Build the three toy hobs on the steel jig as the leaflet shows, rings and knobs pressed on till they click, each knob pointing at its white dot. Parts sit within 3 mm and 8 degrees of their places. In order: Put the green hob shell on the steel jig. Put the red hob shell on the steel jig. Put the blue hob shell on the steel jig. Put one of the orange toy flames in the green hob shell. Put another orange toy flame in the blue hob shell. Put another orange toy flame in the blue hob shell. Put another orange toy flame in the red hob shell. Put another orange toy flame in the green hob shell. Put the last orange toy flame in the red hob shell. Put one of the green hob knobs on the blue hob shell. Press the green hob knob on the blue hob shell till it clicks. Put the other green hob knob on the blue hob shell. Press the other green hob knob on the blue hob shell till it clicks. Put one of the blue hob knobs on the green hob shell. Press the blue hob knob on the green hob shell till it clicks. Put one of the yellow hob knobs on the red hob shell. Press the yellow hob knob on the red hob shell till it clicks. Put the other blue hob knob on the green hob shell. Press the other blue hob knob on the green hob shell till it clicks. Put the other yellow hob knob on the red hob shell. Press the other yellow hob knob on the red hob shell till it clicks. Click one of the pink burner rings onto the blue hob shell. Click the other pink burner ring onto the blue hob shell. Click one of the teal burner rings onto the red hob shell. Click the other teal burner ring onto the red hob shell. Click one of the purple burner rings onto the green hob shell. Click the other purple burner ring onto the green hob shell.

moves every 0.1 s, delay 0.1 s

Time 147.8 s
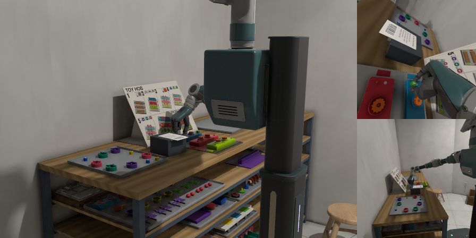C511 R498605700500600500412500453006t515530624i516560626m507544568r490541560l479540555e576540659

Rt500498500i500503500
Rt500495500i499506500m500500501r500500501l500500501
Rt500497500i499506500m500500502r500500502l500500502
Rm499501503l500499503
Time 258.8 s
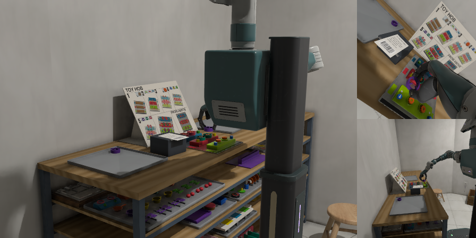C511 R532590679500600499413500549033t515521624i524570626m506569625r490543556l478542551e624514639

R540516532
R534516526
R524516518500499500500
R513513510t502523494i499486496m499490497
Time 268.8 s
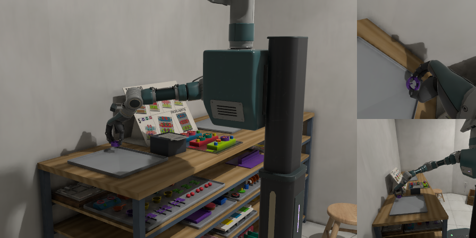C511 R429599663500600501421500561033t515522624i524571625m506569625r490540561l479539555e532543652

R547473507499498500500r500501497l500501498
R553481508
R554485508500498499500
R555489508t503526493i498486497r499501499l500501499
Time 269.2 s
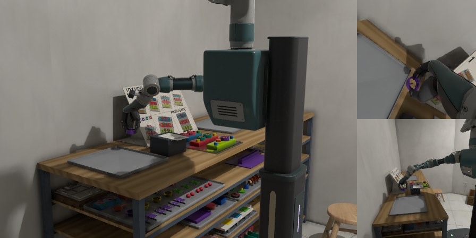C511 R448588667499600500419499559033t515522624i524571625m506570625r490541557l479540552e551538659

R555493508499498499500
R556497508
R556499509499498500500r500501499
R556500508500498500500
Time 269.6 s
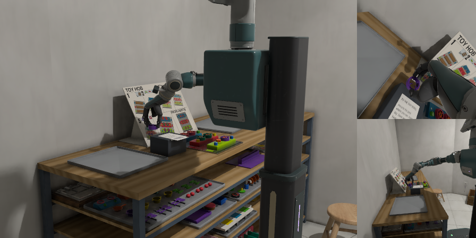C511 R471584671500600500418500557033t515522624i524571625m506570625r490542557l478541551e575534661

R556499508500498499500
R556500508
R555501509499498500500
R555503509
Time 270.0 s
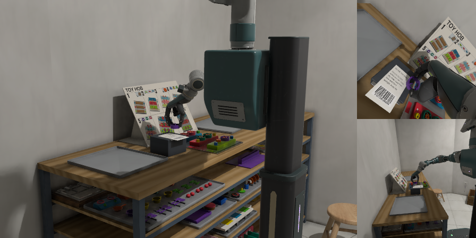C511 R495585675500600501417500555033t515522624i524571625m506570625r490542556l478541551e598527655

R555506508500499500500
R554511508500499500500
R553515508500498500500
R551519508500498500500e527484477
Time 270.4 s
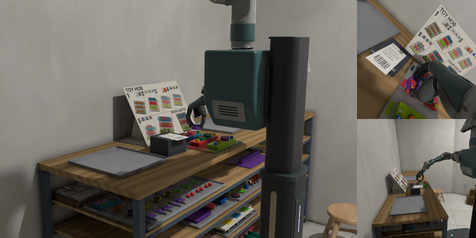C511 R519588679500600500415500553033t515522624i524571625m506570625r490542556l478541551e617518645

R547521507
R536520505500499499500
R524518502
R511512500
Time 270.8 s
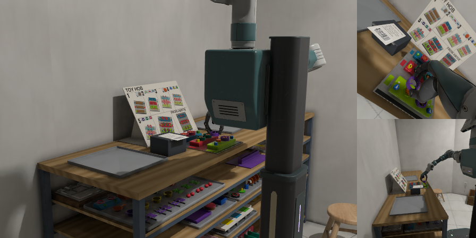C511 R538596682500600500414500551033t515522624i524571625m506570625r490542556l478541551e626512637

R503505499500500500500
hold
hold
R499502498500502500500
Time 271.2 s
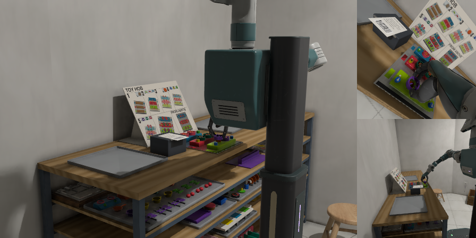C511 R541599683500600500414500551033t515522624i524571625m506570625r490542556l478541551e626511637

R500504498500504500500
R500506498500504500500
R500507498
R499508498
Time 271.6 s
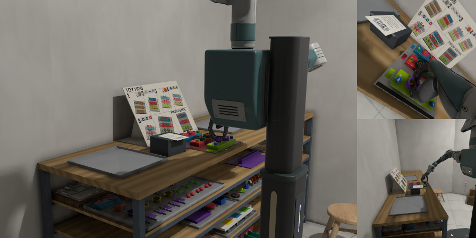C511 R541601683500600500416500554033t515522624i524571625m506570625r490542556l478541551e626512637

R499507499
R499504499
hold
hold
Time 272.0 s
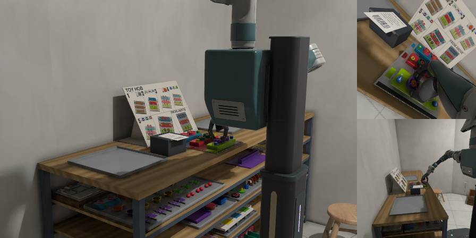C511 R541604683500600500416500555033t515521624i524570625m506569625r490542556l478541551e625513638

R500503498t504534489i498483495m500486495r500501500
R500504498t504535487i498482494m500485494
R500507498t504536487
R500510498
R500512498
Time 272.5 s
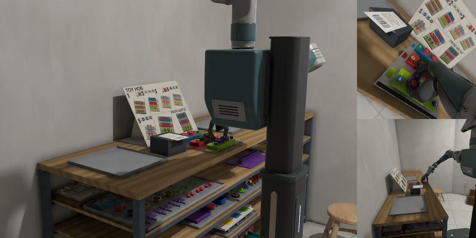C511 R541604683500600500416499555033t515522624i524570625m507569625r490543556l478541551e624513638

R500515498i498483495m499484494
R500514498
hold
hold
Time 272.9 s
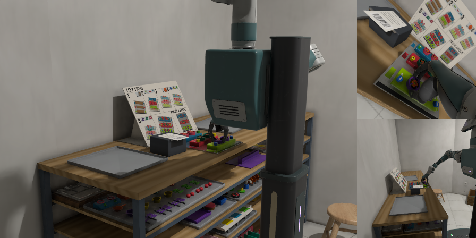C511 R541605683499600501416499555033t514521624i524569624m507568624r490543556l478541551e624513639

R501512498
R501507498
R501501497
R500498497
R500495498
